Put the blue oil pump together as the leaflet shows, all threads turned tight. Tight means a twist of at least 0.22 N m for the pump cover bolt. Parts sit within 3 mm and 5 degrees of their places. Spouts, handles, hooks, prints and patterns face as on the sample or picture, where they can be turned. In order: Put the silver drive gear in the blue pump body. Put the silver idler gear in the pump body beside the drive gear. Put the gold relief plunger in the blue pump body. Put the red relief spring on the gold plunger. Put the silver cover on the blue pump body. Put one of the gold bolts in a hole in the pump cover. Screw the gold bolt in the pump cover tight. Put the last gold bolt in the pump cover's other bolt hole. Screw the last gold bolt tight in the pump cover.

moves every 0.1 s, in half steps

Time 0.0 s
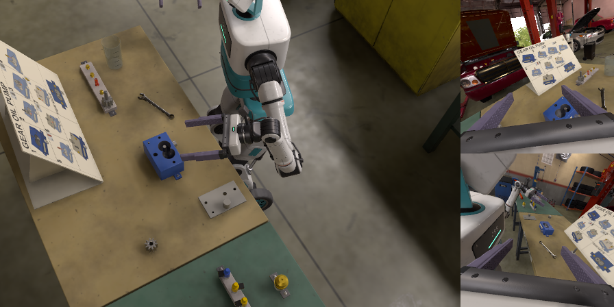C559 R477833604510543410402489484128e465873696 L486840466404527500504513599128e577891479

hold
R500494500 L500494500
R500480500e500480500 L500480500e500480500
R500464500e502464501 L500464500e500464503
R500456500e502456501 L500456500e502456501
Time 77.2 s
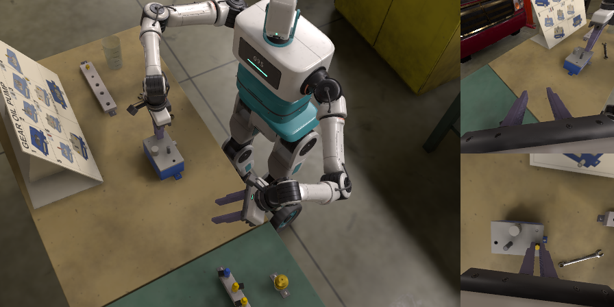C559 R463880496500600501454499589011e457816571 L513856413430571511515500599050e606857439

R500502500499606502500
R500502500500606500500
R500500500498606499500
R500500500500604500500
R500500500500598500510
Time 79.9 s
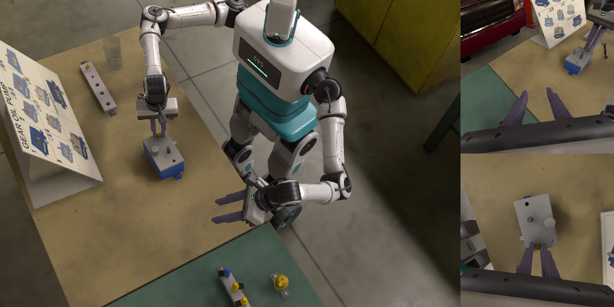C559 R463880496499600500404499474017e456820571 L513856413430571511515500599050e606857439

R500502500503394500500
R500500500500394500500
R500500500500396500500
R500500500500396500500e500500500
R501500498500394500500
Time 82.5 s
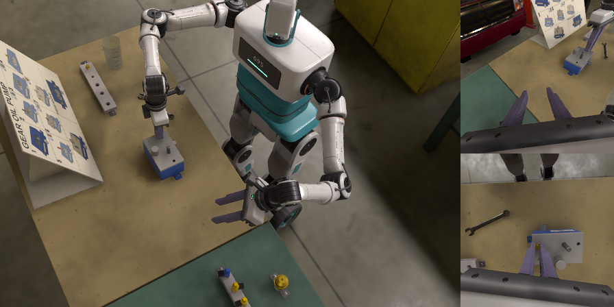C559 R463880496500600500524500403011e456822570 L513856413430571511516500599050e606857439

R500500500499604502500
R500500500500604500500
R500500500500606500500
R500500500499606502500
R500500500499606502500
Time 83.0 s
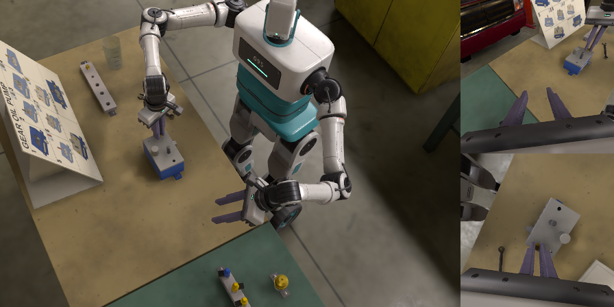C559 R463880496500600500439500421011e456821570 L513856413430571511515500599050e606857439

R500500500497604500500
R500500500497604500500e500486506
R500500500500606500500
R500500500500606500500
R500500500499606502500
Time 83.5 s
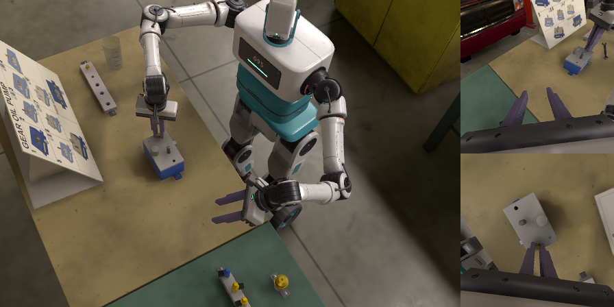C559 R463880496500600500400500510011e456818570 L513856413430571511515500599050e606857439

R500500500499606502500
R500500500499604502500
R500500500499604502500
R500500500499606502500
R500500500499606502500
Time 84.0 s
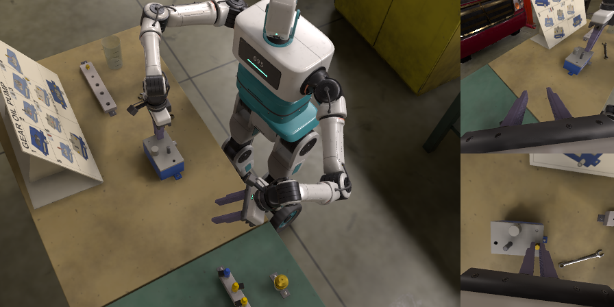C559 R463880496500600500464499593011e457816571 L513856413430571511515500599050e606857439

R500500500497604500500
R500500500497604500500e503484503
R500500500500606500500
R500500500500606500500
R500500500500598500510
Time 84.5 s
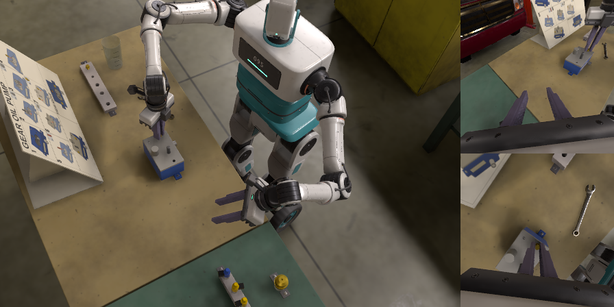C559 R463880496499600500560500580011e458813571 L513856413430571511515500599050e606857439

R500500500500560500506
R500500500500520500500
hold
hold
hold
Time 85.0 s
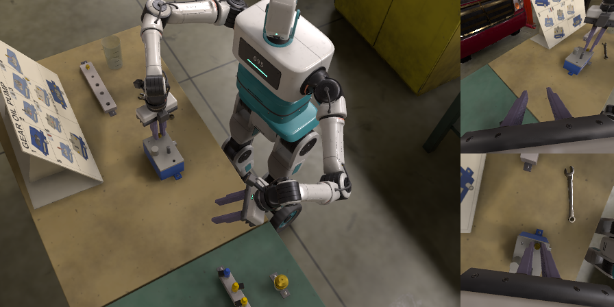C559 R463881496499600501579500562017e458812571 L513856413430571511515500599050e606857439

R500500500500456500500
R500500500500410500500
R500502500500396500500
R500502500500396500500
R500500500500394500500
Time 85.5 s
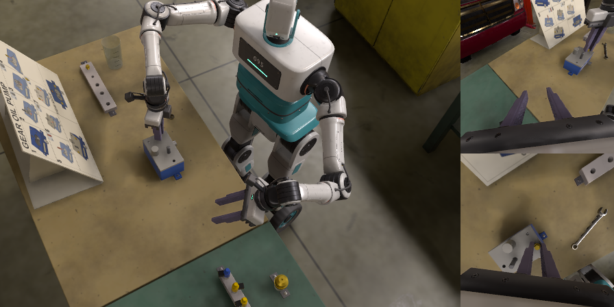C559 R463881496499600500507500600017e457815571 L513856413430571511516500599050e606857439

R500500500500394500500
R500500500500396500500
R500500500502396501500e500502500
R500500500502394501500
R500500500500394500500
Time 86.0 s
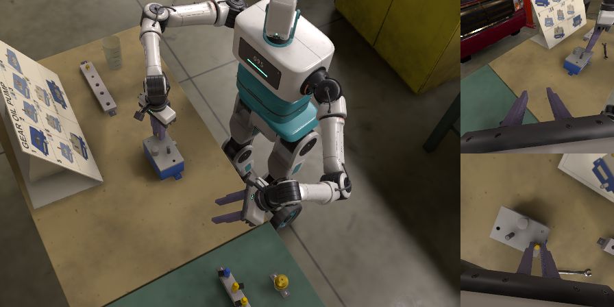C559 R464881496499600500419499559017e457817571 L513856413430571511515500599050e606857439

R500500500500394500500
R500500500500396500500
R500500500501396498500
R498500499502394501500
R498500499500394500500
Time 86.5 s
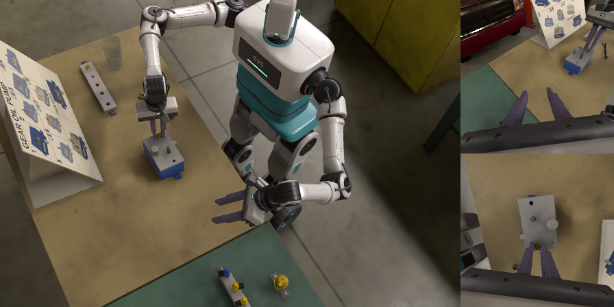C559 R463881496499600500407499463017e456820570 L513856413430571511515500599050e606857439

R502500501500394500500
R500500500502396501500
R500500500502396501500
R500500500501394498500
R500500500501394498500
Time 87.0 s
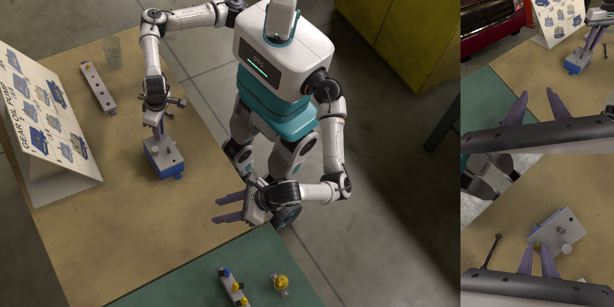C559 R463881496500600500471500404017e456822570 L513856413430571511515500599050e606857439

R500500500500396500500e500500500
R500500500502396501500
R500500500502394501500
R500500500500394500500
R500500500500394500500
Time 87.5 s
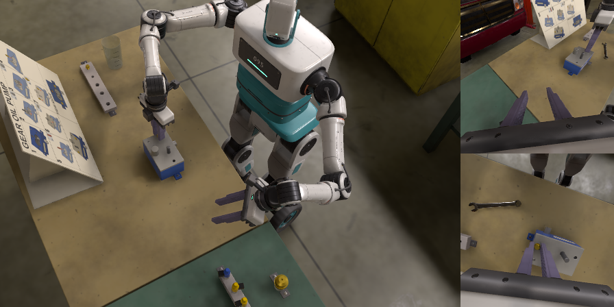C559 R463880496500600500573500431017e455823570 L513856413430571511515500599050e606857439

R500500500500402500500
R500502500500440500500
R500500500500480500500
R500500500
R500500500502500501482
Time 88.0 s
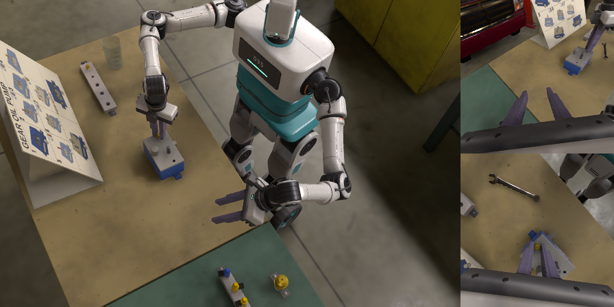C559 R463881496500600500593500463017e455824570 L513856413430571511516500599050e606857439

hold
hold
hold
hold
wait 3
R500500500498544499500
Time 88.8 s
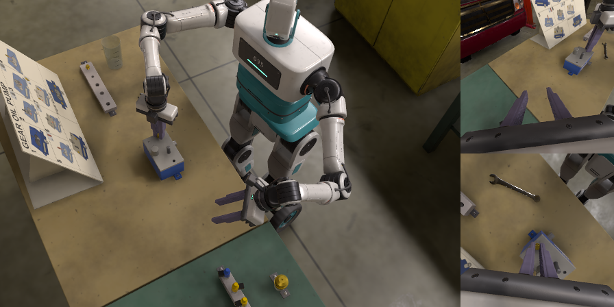C559 R463881496499600500593501463011e455824570 L513856413430571511516500599050e606857439

R500500500498590499500
R500500500498604499500
R500500500498604499500
R500500500499606502500e502486501
R500500500499606502500
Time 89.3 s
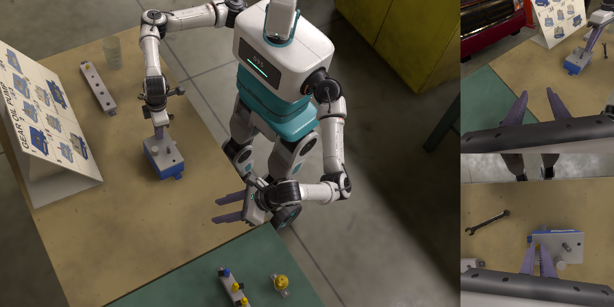C559 R463881496500600501535501406011e456822570 L513856413430571511515500599050e606857439

R500500500497606500500
R500500500497606500500
R500500500498604499500
R500500500498604499500
R500500500499606502500
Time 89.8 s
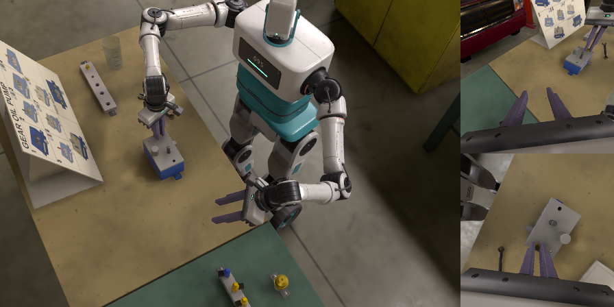C559 R463881496500600500439500421011e456821570 L513856413430571511516500599050e606857439

R500500500499606502500
R500500500499604502500
R500500500499604502500
R500500500497606500500e500486506
R500500500499606502500
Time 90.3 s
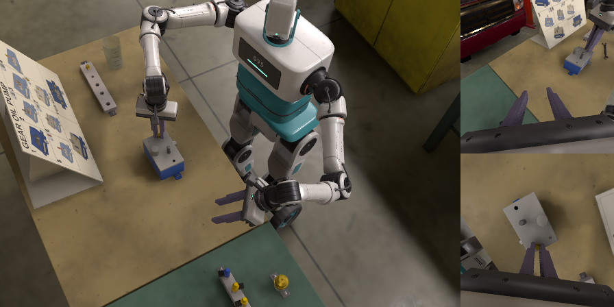C559 R463881496500600500402500519011e456819570 L513856413430571511515500599050e606857439

R500500500499604502500
R500500500499604502500
R500500500499606502500
R500500500499606502500
R500500500500606500500
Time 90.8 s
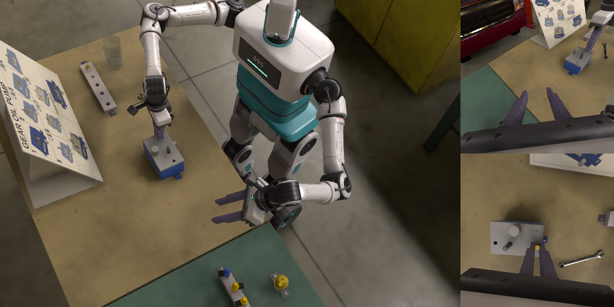C559 R463881496500600500464500593011e457816571 L513856413430571511515500599050e606857439

R500500500500606500500
R500500500499604502500
R500500500499604502500e505482504
R500500500498606499500
R500500500498598499510
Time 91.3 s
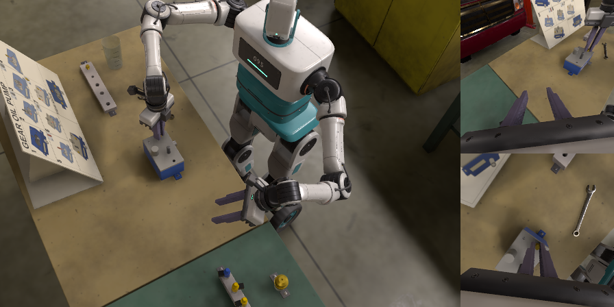C559 R463881496500600500559500580011e458813571 L513856413430571511515500599050e606857439

R500500500500560500506
R500500500500520500500
hold
hold
hold
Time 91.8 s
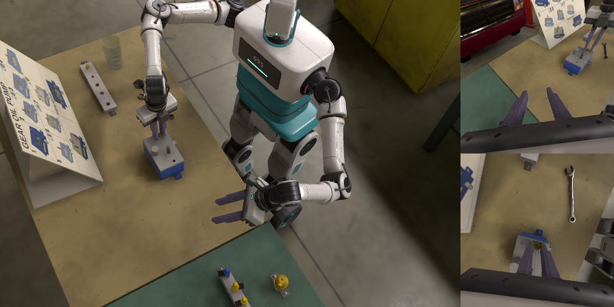C559 R463881496500600500579500562017e458812571 L513856413430571511516500599050e606857439

R500500500500456500500
R500500500500412500500
R500500500500396500500
R500500500500394500500
R500500500500394500500
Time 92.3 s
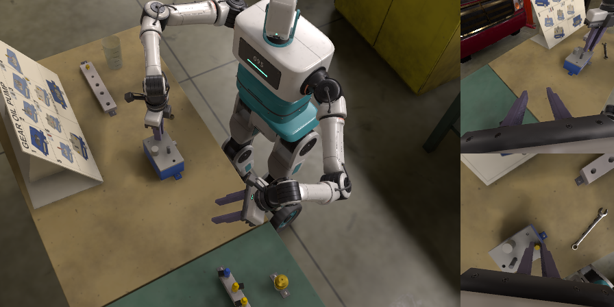C559 R463881496500600500507500600017e457815571 L513856413430571511516500599050e606857439

R500500500500394500500
R500500500500396500500
R500500500502396501500
R500500500502394501500
R500502500500394500500
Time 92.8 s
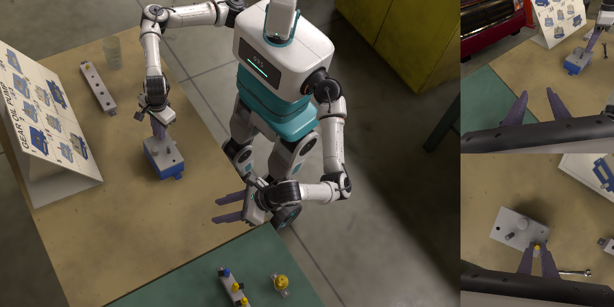C559 R463881496499600501419499559017e456818570 L513856413430571511515500599050e606857439

R500500500500396500500e499502502
R500500500500396500500
R500500500500394500500
R500500500500394500500
R500500500500394500500
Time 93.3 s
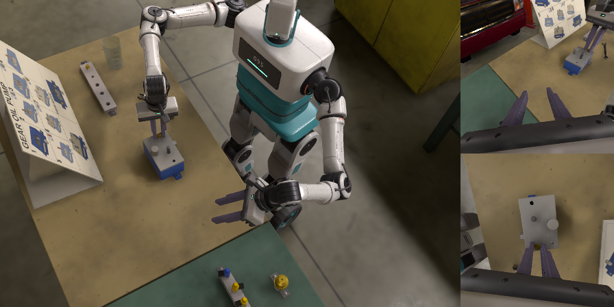C559 R463881496499600500404499473017e456820571 L513856413430571511515500599050e606857439

R500500500502396501500
R498500499502396501500
R500500500501394498500
R500500500501394498500
R500500500500396500500
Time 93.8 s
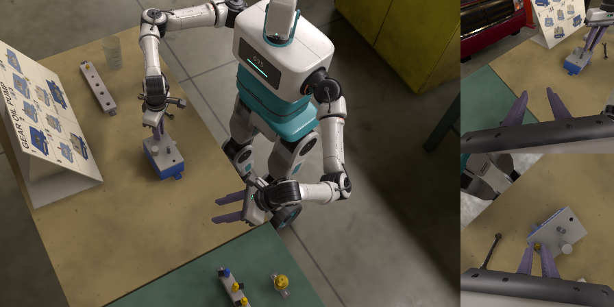C559 R463881496500600500481500402017e455822570 L513856413430571511515500599050e606857439

R500500500502396501500
R500500500502394501500
R500500500500394500500
R500500500500394500500e500496500
R500502500502394501500
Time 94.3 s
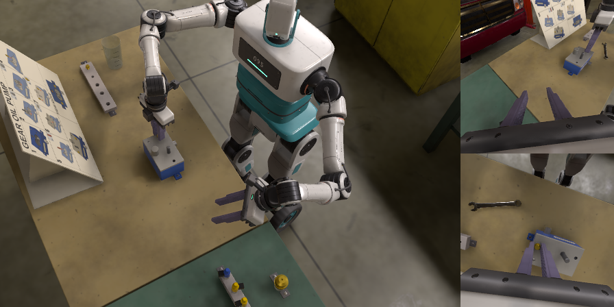C559 R463881496499600500573500432017e455823570 L513856413430571511516500599050e606857439

R500500500502402501500
R500500500500440500500
R500500500500480500500
hold
R500500500500500500482
hold
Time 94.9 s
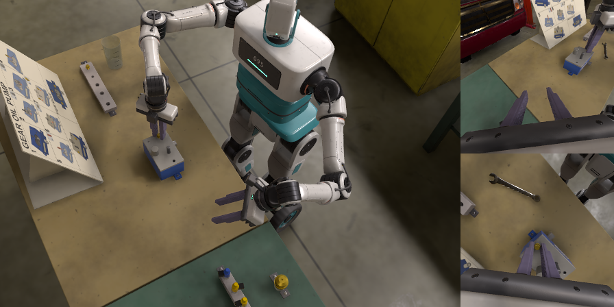C559 R463881496499600500593501463017e455824570 L513856413430571511515500599050e606857439

hold
hold
hold
hold
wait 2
R500500500500546500500
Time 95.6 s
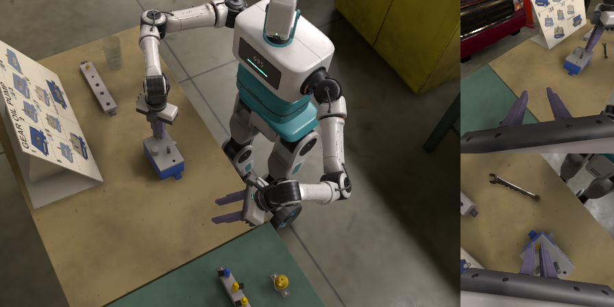C559 R463881496499600500593501463011e455824570 L513856413430571511515500599050e606857439

R500500500500590500500
R500500500500604500500
R500500500500604500500
R500500500498604499500
R500500500498606499500
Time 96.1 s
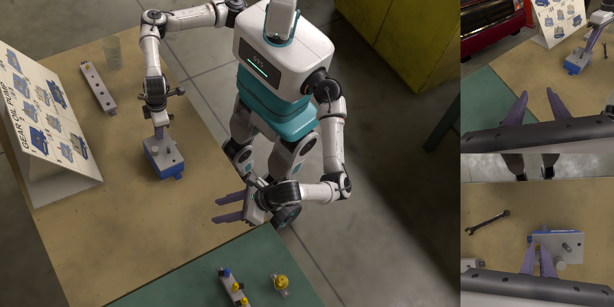C559 R463881496500600500525501403011e456823570 L513856413430571511515500599050e606857439

R500500500499606502500
R500500500499604502500
R500500500497604500500
R500500500497606500500e500488503
R500500500497606500500
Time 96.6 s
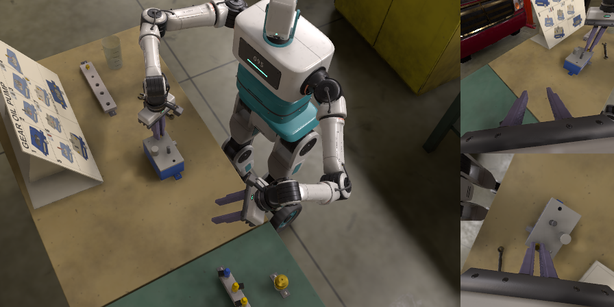C559 R463881496500600500432500427011e456821570 L513856413430571511515500599050e606857439

R500500500500606500500
R500500500500606500500
R500500500499604502500
R500500500499604502500
R500500500497606500500
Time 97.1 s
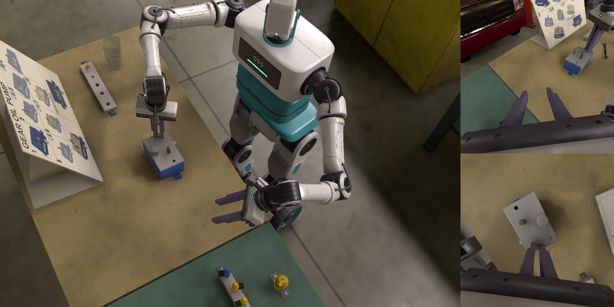C559 R463881496500600501402499519011e456819570 L513856413430571511515500599050e606857439

R500500500497606500500
R500500500500600500500
R500500500500576500500e503488500
R500500500500550500500
R500500500500536500500
